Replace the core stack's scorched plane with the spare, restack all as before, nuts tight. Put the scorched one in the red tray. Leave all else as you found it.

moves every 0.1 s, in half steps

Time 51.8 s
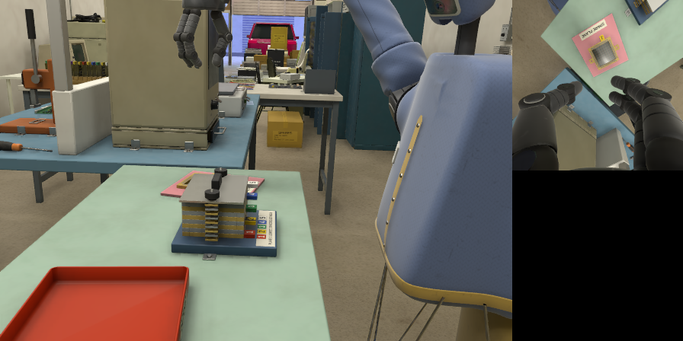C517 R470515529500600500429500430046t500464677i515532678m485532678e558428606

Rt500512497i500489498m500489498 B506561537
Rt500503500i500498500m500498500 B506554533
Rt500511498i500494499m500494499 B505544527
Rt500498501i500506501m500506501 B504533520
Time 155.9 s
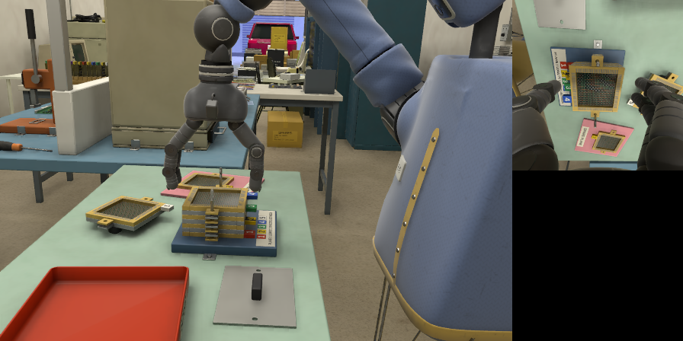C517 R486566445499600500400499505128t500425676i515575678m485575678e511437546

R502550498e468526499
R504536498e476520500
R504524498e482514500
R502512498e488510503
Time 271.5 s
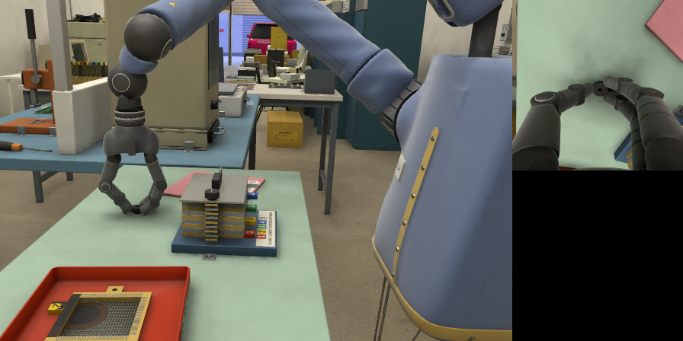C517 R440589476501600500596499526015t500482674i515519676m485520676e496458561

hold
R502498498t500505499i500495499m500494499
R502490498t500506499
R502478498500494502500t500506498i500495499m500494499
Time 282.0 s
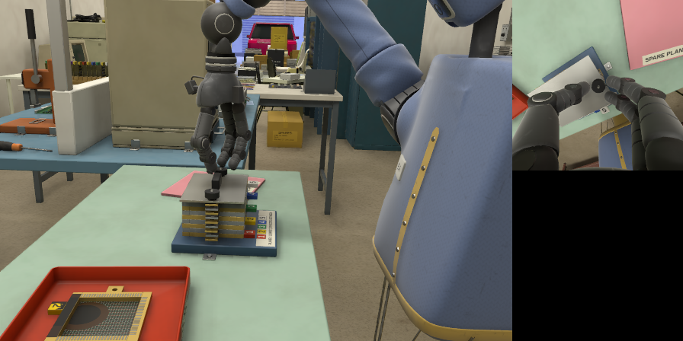C517 R486561468500600499551501586027t500475676i515524678m485524678e522437568

R504498498500400500500
R504496496500400502500e512490495
R504498498500400502500
R502498500502400500500e512490495
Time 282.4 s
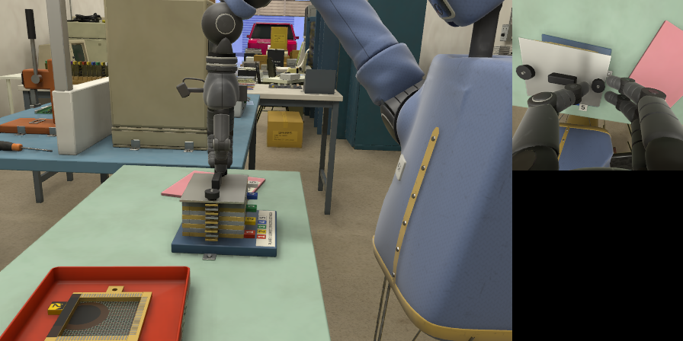C517 R487561468500600499481501598027t500475676i515524678m485524678e525435567

R502498500500400500500
R502496498500400502500e512490497
R504498500500400502500
R504498498502414500500e510492495
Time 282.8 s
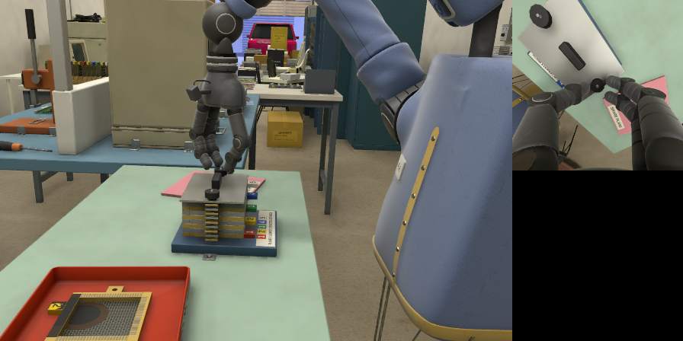C517 R487561468500600499427500568027t500475676i515524678m485524678e527433566

R502498498500432500500
R502496498500458500500
hold
hold
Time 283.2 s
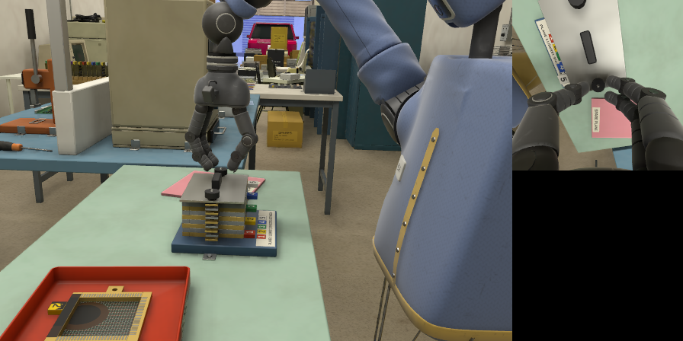C517 R487561468500600499405500531027t500475676i515524678m485524678e528432565

hold
R504510496t500501500
R506518496502502502500t500505498i500497499m500496499
R504514498t500504500i500496500m500496500
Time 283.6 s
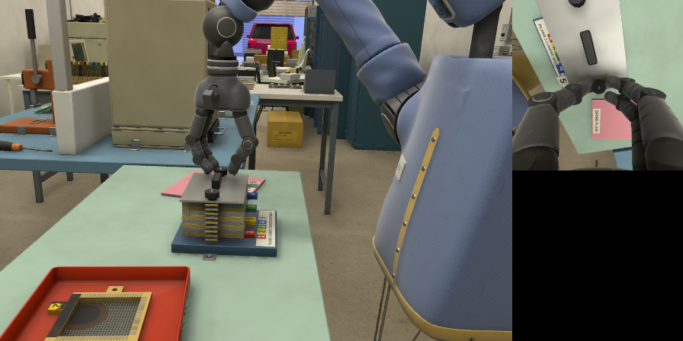C517 R487563468500600500405500532025t500476676i515523677m485523678e527433564

Rt500503501
Rt500502501i500497501m500497501
Rt500503499i500498499m500498499
Rt500509497i500494498m500493498
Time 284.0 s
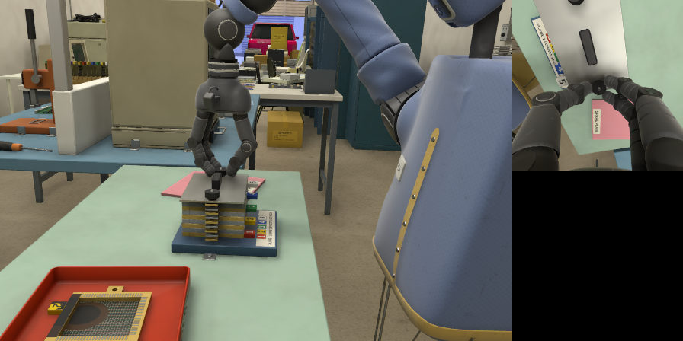C517 R488564468500600500405500533017t500479676i515520678m485519678e527433564

R502498498500504500500t500512495i500491497m500491497
R502498496500522500500t500513495i500491497m500491497e498500502
R502498496500546500500t500511495
R500496496500572500500t500511496e491508507
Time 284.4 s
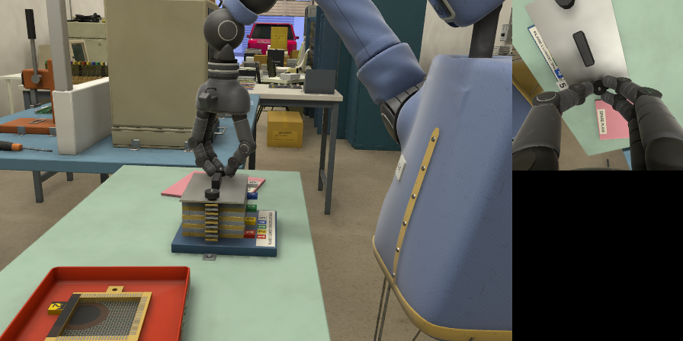C517 R488564468500600500412500547013t500482675i515518677m485517677e526433564

R500498496498590500500
R500498496498600500500t500510496i500493498e487514511
R500496496500600500500m500493498
R500496496500600500500i500494498m500494498e488510505
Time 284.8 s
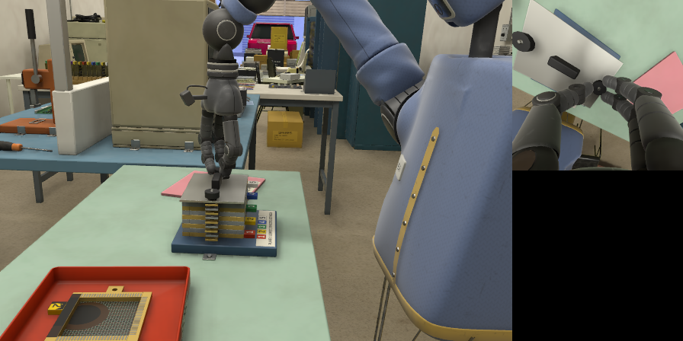C517 R487564468500600500462500592013t500481676i515518677m485517677e524435565

R498498498500600500500t500509497i500494498
R498498498500600500500t500508497e489514511
R500498498500600500500i500495498m500494498
R500496500500600500500m500495498e491512511
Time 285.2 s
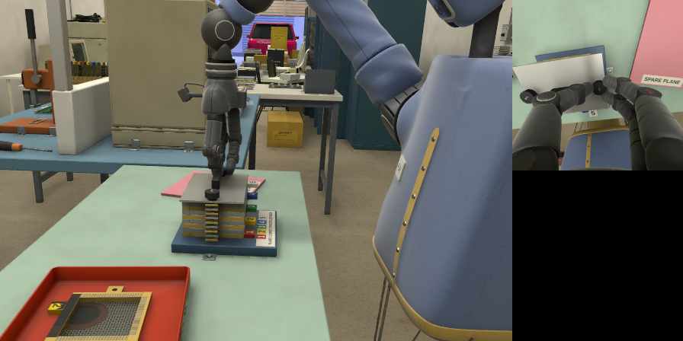C517 R487564468500600500532500595014t500481676i515518677m485517677e521437567

R500498500500600500500t500507498i500495499
R500498500500600500500i500496499e491512511
R500498502500600500500
R500498502500602502500m500495499e491512511
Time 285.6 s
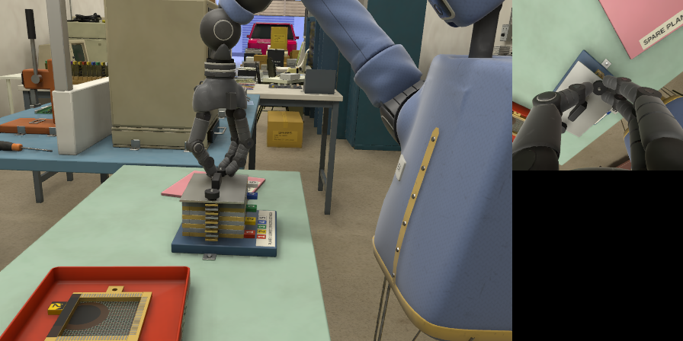C517 R486564468500600500587500550014t500481676i515518677m485517677e519440568

R502498502500602500500t500506498i500497499m500496499
R502498502500600500500t500504498i500498499m500496499e491512511
R502498502500600500500m500497499
R504498502500600500500t500503499i500499500m500498499e493512509
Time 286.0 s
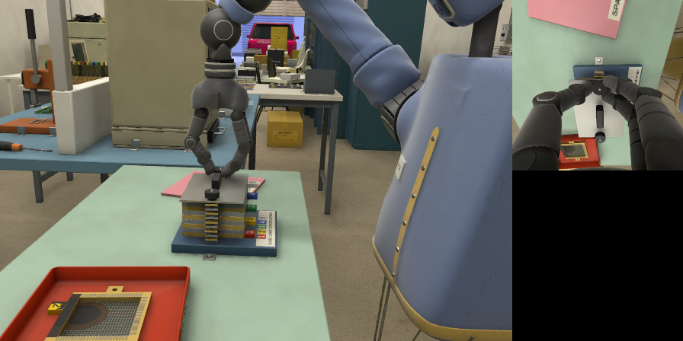C517 R486564469500600500598500479015t500481676i515518677m485518678e517442570

R504498502500600500500i500498500m500496499
R504498500500600500500t500505498i500497499e493512509
R504498500500600500500i500496499m500495499
R506498499500600500500t500504499m500496499e493512509
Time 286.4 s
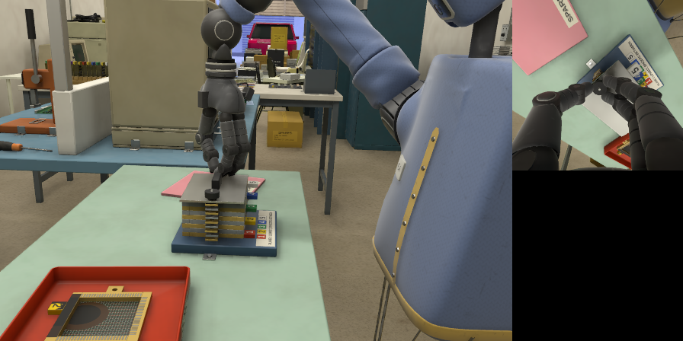C517 R486564469500600500559500420014t500481676i515518677m485518678e516444571

R506498499500600500500i500497500
R504498500500600500500e493510507
R504498498500600500500t500503499i500498499m500497499
R506498497500600500500t500501499i500499499m500498499e492510505
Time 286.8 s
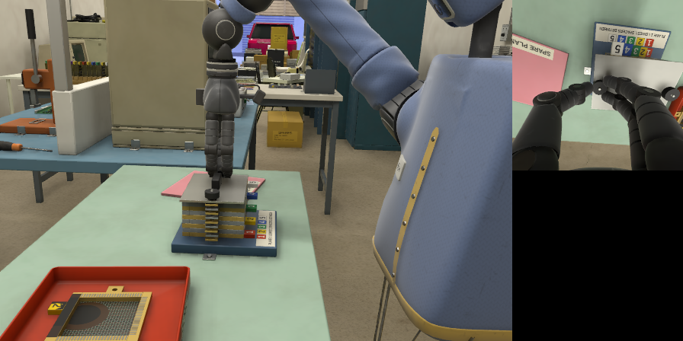C517 R487564469500600500492500400015t500481676i515518678m485518678e514446573

R506498497500600500500
R504498498500600500500i500501500m500499499e492510505
R504500496500592500500t500502500i500499500m500496499
R504498496500576500500t500505499i500497499m500494498
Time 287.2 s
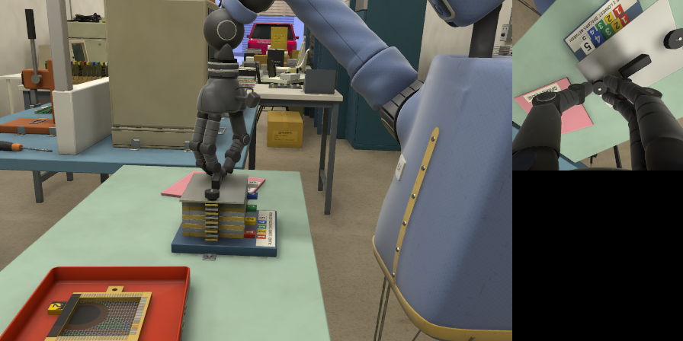C517 R487564469500600500429499429016t500481676i515519678m485519678e513448573

R502498498500554500500t500503499i500498499m500497499e496506504
R502498498500526500500t500500499i500500499m500501500
Rt500498500i500502500m500502500
R502496498500500500500t500497500i500503500m500503500
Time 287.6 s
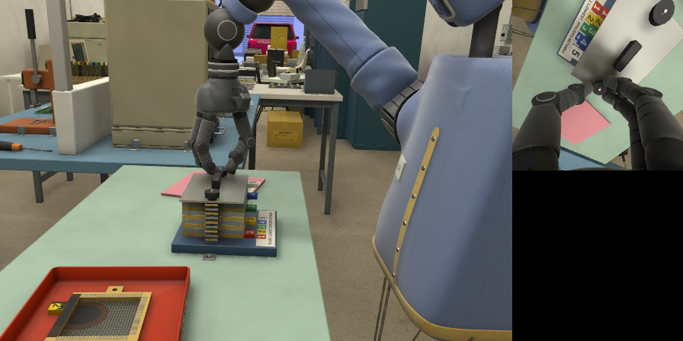C517 R488564469500600500414500449017t500480676i515519677m485519678e512448573

Rt500496500i500504500m500504500
R502498498
hold
Rt500499500i500501500
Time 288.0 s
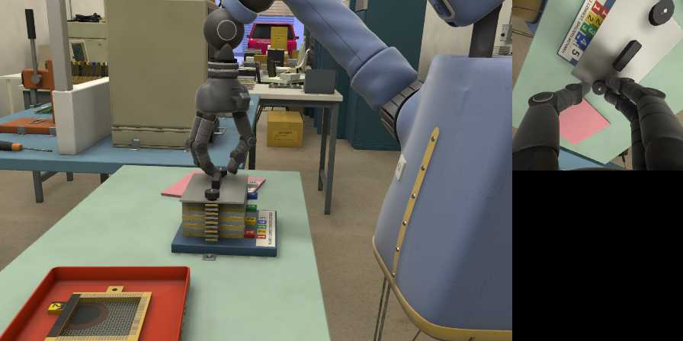C517 R487564469500600500414500449024t500476676i515523677m485523678e512448573

R502494498t500499500m500501500
R500490496i500501500
R500488496500490500500t500499500
R502490498500470500500
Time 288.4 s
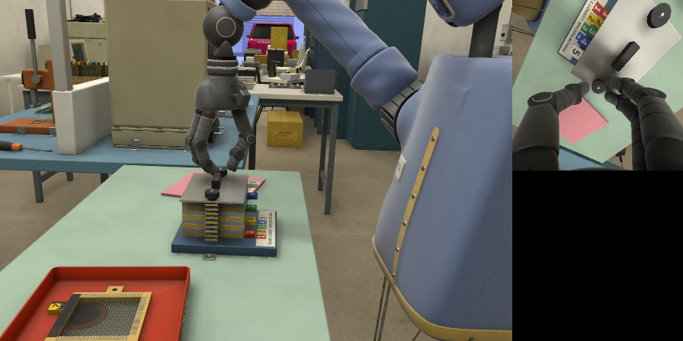C517 R487562469500600500417500444026t500475676i515524678m485524678e513448573

R502494500500444500500e506496501
R502494500502420500500
R502494498502406500500e510490497
R500496498500400500500
